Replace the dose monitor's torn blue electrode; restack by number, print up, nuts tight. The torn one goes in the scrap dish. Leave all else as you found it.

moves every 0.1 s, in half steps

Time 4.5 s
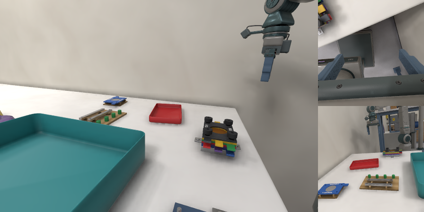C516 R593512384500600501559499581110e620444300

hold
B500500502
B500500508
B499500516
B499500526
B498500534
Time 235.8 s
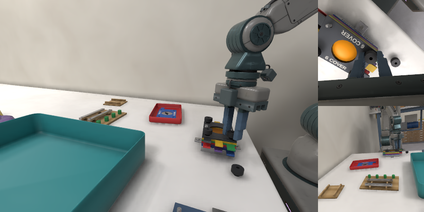C516 R548544339499600500543500410022e626444344

R500500500500446500500
R500500500500416500500
R500500500500398500500
R500500500500388500500
R500500500500386500500
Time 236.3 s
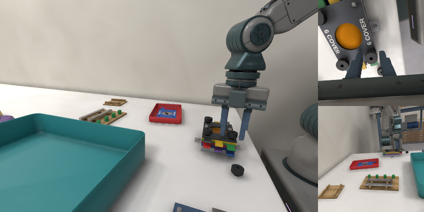C516 R548544339500600500591500459032e626444345

R500500500500386500500
R500500500500384500500
R499500502500384500500
R499500502500386500500
R500500500500386500500
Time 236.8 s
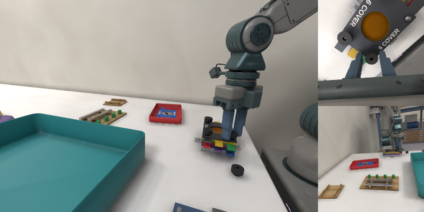C516 R548544339500600500584500554032e625444346

R500500500500386500500
R500500500498384499500
R500500500498384499500
R500500500499386502500
R500500500499386502500
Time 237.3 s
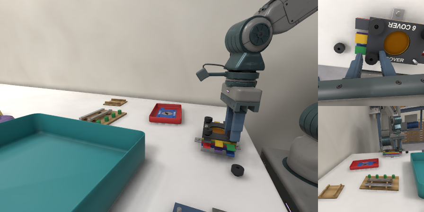C516 R548545339500600500501500600032e625444347

R500500500500386500500
R500500500500386500500
R500498500500386500500
R502498501499384502500
R500500500500384500500
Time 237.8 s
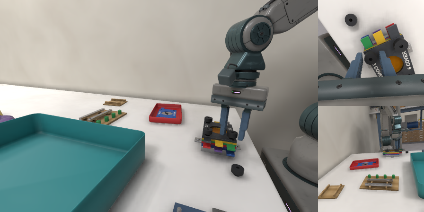C516 R548544339500600500417500555032e625444347

R500500500500386500500
R500500500500386500500
R500500500499386502500
R500500500499386502500
R500500500500386500500
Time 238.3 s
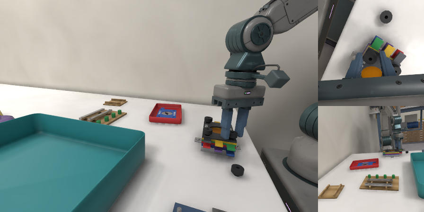C516 R548544339500600499408499461032e625444348

R500500500500384500500
R500500500500388500500
R500500500499404502500
R500500500499430502484
R502500501500482500500
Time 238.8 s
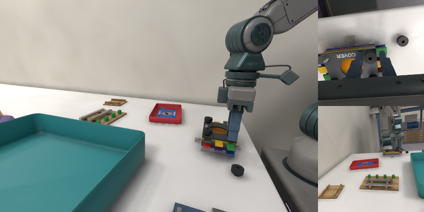C516 R548544338500600499470499405031e625444349

R502500501500534500500
R500500500500578500500
R500500500500602500500
R498500499500614500500
R498500499500616500500
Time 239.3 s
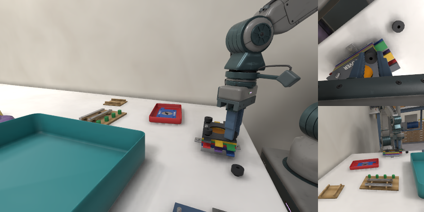C516 R548544339499600500420499440022e625444348

R498500499500616500500
R498500499501614498500
R498500499501614498500
R498500499501614498500
R497500497500616500500
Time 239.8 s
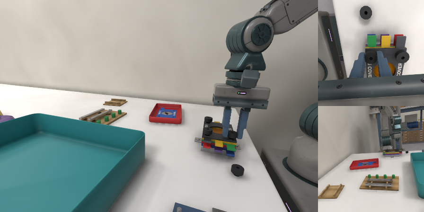C516 R548545339500600500406500534022e625444348

R497500497500616500500
R497500497500614500500
R497500497500614500500
R496500499500614500500
R496500499500616500500
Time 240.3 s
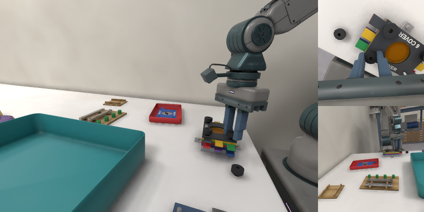C516 R549545339500600500468500595022e625444347

R496500499500616500500
R496500499500614500500
R496500499500614500500
R497500500500614500500
R497500500500616500500
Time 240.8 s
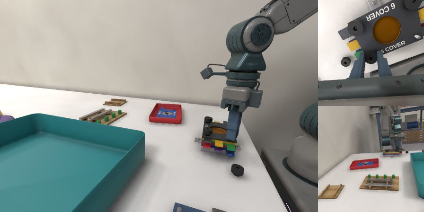C516 R549545338500600500562500579022e625444346

R497500500500616500500
R497500500500616500500
R497500500501614498500
R497500500501614498500
R499500502501614498500
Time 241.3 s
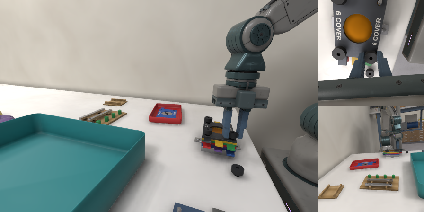C516 R548545338500600499598500482022e625444345

R499500502501616498500
R499500502501612498500
R499500502501596498500
R499500502501574498500
R500500500500544500500
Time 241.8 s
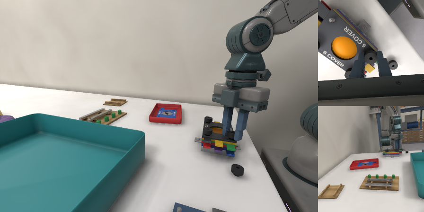C516 R548545339500600500550500413022e625444345

R500500500500518500500
hold
hold
R500500500500474500510
R500500500500446500500
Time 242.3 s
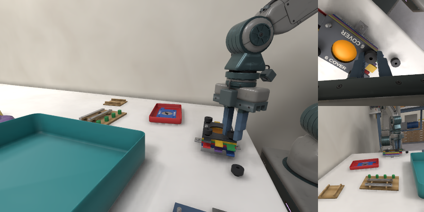C516 R548545339500600500547500412030e625444345

R500500500500418500500
R500500500500402500500
R500500500500392500500
R500500500500390500500
R500500500500388500500
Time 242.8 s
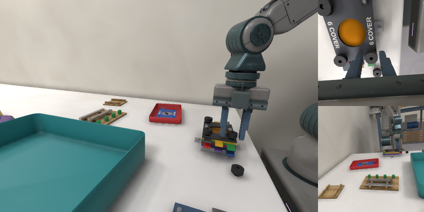C516 R548545338500600500597500475032e625444345

R499500502500388500500
R500500500500388500500
R500500500498390499500
R500500500498388499500
R499500502499388502500
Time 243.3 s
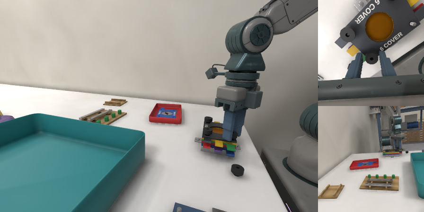C516 R548545339500600500576500565032e625444346

R500500500499388502500
R503500500500392500500
R500500500500408500500
R500500500500432500478
R500500500500482500500
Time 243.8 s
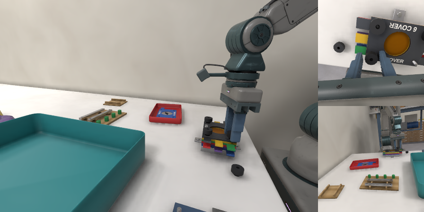C516 R548545339500600500503500600028e625444347

R500500500500530500500
R500500500500572500500
R500500500500592500500
R500500500500602500500
R500500500501604498500
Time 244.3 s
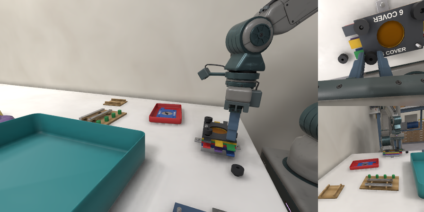C516 R548545339499600500555501583024e625444346

R498500499501604498500
R498500499501604498500
R498500499500604500500
R498500499500604500500
R498500499501604498500
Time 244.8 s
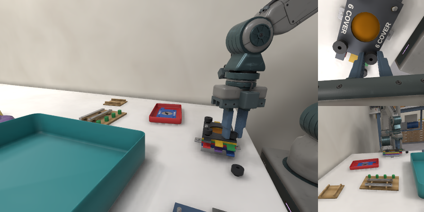C516 R548545339499600500600501509024e625444346

R498500499501602498500
R497500497500588500500
R498500499500570500500
R499500502500540500500
R499500502500516500500
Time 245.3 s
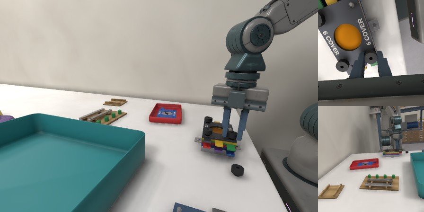C516 R548545338500600500584500446022e625444345

hold
hold
R499500502500518500500
R499500502500534500500
R499500502500542500500
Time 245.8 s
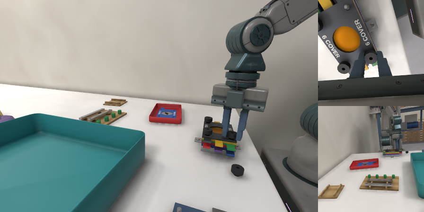C516 R548545338500600500578500437022e625444345

R499500502500540500500
R500500500500528500500
hold
hold
hold
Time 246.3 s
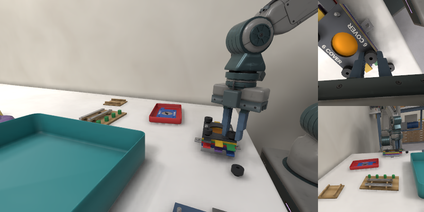C516 R548545338500600500565500424022e625444345

R499488502500482500515
R499478502500454500500
R500468500500418500500
R501474496500394500500
R498486485500380500500
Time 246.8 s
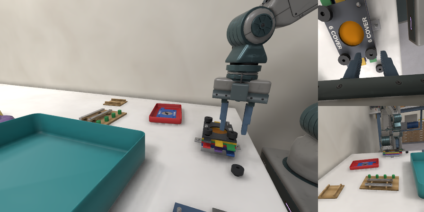C516 R548541338500600500589500455037e628444345

R492494469500378500500
R488500450500376500500
R484502436498376499500
R487504433498376499500
R487510439500376500500
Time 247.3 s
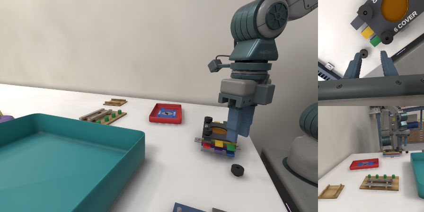C516 R545540326500600500576500564037e622444346

R491524458500376500500
R494538473498382499500
R498540490498402499500
R498530496499430502500
R500516500499462502500
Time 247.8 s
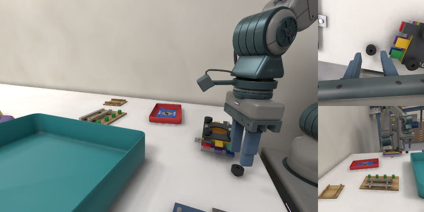C516 R544547319500600500497500600037e615444346

hold
hold
R502498501500500500500
hold
hold
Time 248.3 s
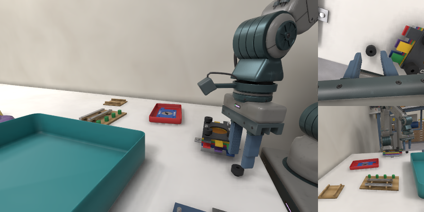C516 R544548319500600500490500600037e615444346

R500516500
R500530500
R500540500
R502536501
R502524501
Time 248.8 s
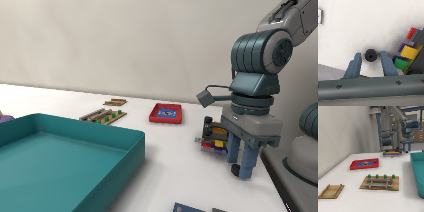C516 R544555320500600500490500600037e611445346

R500510500
hold
hold
R500500500500500500477
hold
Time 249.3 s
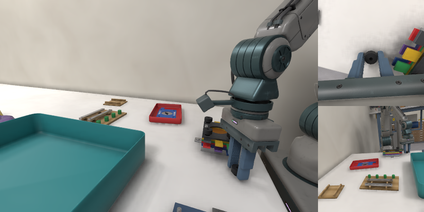C516 R544556319500600500490500600024e610445346

hold
hold
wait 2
R500486500500484500500
R500470500500462500500
R500448503500432500500
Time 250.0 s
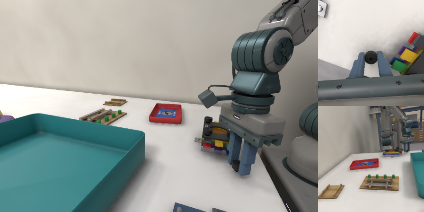C516 R544552319500600500474500596024e612445346

R502434510500408500500
R508426531498396499500
R516432554498392499500
R524454582498392499500
R528476599500394500500
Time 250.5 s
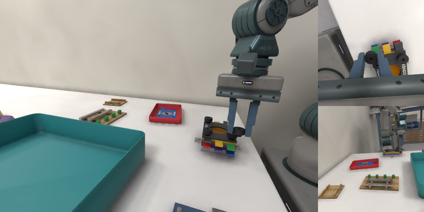C516 R548537332500600499408500539024e626444346

R533490611500392500500
R533496614500390500500
R533500605500390500500e531502501
R526502589500390500500
R518508561500390500500
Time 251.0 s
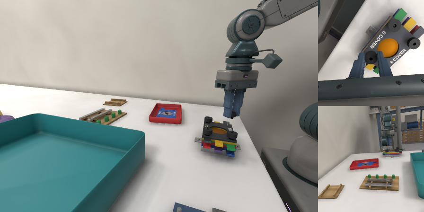C516 R555537357500600500414500449024e635444347

R509514535500392500500
R504520514500414500500
R502520504500438500500
R500514500500468500500
R500506500500488500500
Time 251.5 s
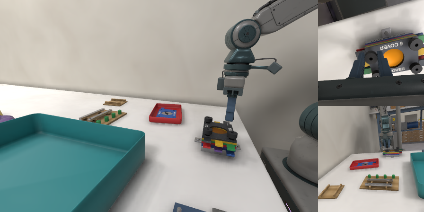C516 R556541360501600500454500411024e634444349

R500500500
hold
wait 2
R499502502
R499504502500504500500
R499508502500516500500
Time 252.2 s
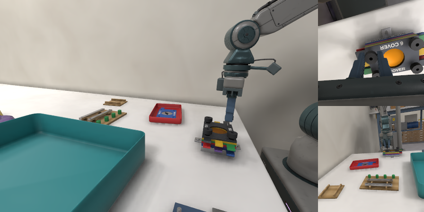C516 R556541361501600500453500412024e634444349

R500510500500526500500
R500512500502530501500
R500512500502530501500
R500510500500530500500
R500508500500524500500
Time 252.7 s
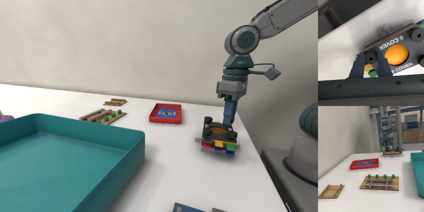C516 R556544361500600500432500427024e632444349

hold
R500500500500492500500
hold
hold
R500500500500500500500
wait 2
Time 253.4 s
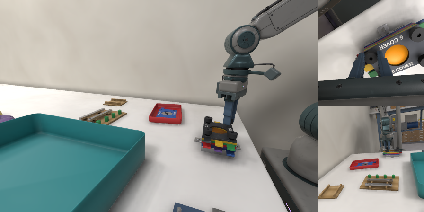C516 R556544361500600500433500426024e632444349

R500500500500526500504
R500500500500556500500
R500500500500588500500
R500500500500608500500
R500500500501618498500
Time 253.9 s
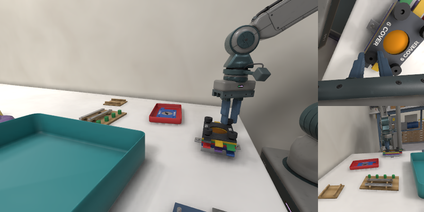C516 R556544361500600500402500481024e632444348

R500500500501620498500
R500500500501620498500
R500500500501618498500
R500500500501618498500
R500500500501620498500
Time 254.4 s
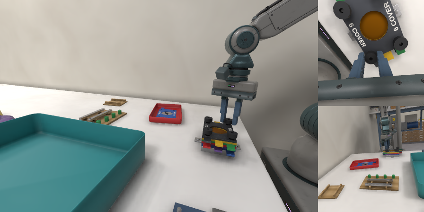C516 R556544361500600500433500574024e632444346

R500500500501620498500
R500500500501620498500
R500500500501620498500
R500500500501620498500
R500500500501620498500
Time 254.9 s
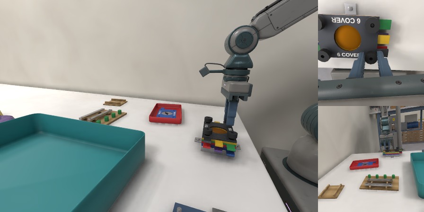C516 R556544361501600500530500596024e631444344

R500500500503620500500
R500500500503620500500
R500500500503620500500
R500500500503620500500
R500500500503620500500
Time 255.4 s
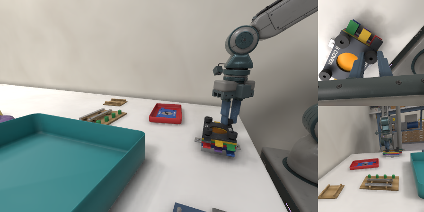C516 R556544361500600500597500523024e631444342

R500500500501620498500
R500500500501620498500e495502482
R498500499501620498500
R498500499501620498500
R498500499501620498500
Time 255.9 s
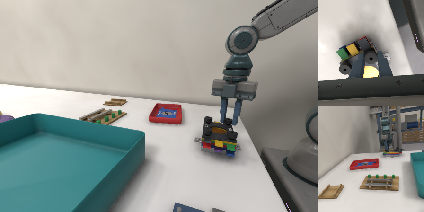C516 R556544361501600500569500428024e630445338

R498500499502616501500
R498500499502600501500
R500500500502578501500
R500500500500546500500
hold
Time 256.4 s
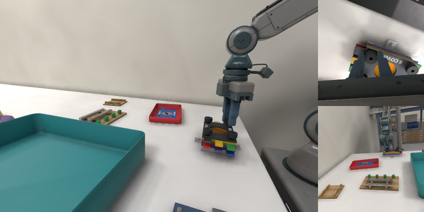C516 R556544361500600500509500400024e629445335

hold
R500500500500500500500
hold
R498500499500486500510
R498500499500462500509
R500500500500432500500
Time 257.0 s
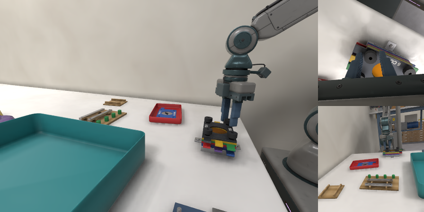C516 R556544360500600500525500403033e629445336

R502500501499408502500
R500500500499392502500
R500500500500386500500
R500500500500384500500
R500500500498386499500
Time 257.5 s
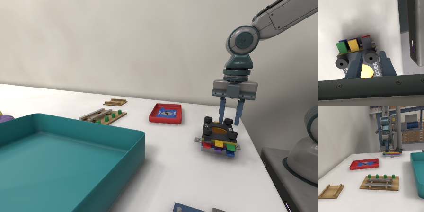C516 R556544360500600500593500464033e631445339

R500500500498386499500
R499500502499386502500
R500500500499386502500
R500500500500386500500
R500500500498384499500
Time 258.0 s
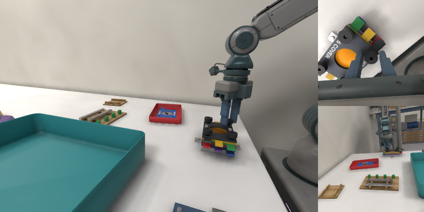C516 R556544360500600500582500558033e631444342

R500500500498384499500
R502500501499386502500
R500500500499386502500
R500500500500386500500
R500500500500386500500
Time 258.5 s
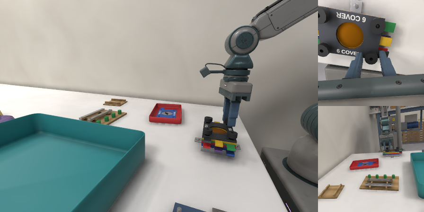C516 R556544360500600500496500600033e631444344

R500500500500386500500
R500500500500386500500
R500500500500384500500
R500500500497384500500
R502500501497386500500
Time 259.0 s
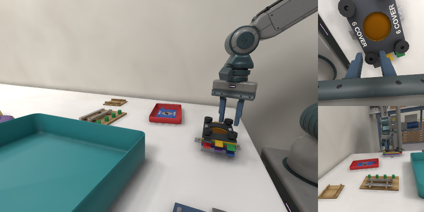C516 R556544361500600500414500551033e632444346

R499500502500386500500
R500500500500386500500
R500500500500384500500
R500500500499386502500
R500500500499386502500
